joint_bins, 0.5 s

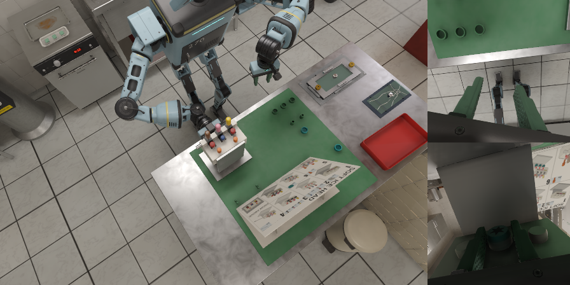R joints 87 53 -91 115 -30 -63 -76, 617 -239 120, 100 3 1, -3 100 0, 36. L joints 131 19 -92 90 107 -94 52, 490 54 216, 0 0 -100, -33 -94 0, 45. Torso joints 439. Base. Camera 968 -447 1180, -34 16 -93, 55 83 -6

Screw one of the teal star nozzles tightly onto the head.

130 120 130 123 137 124 122 83 128 128 128 128 128 128 128 105 128 128 128 128
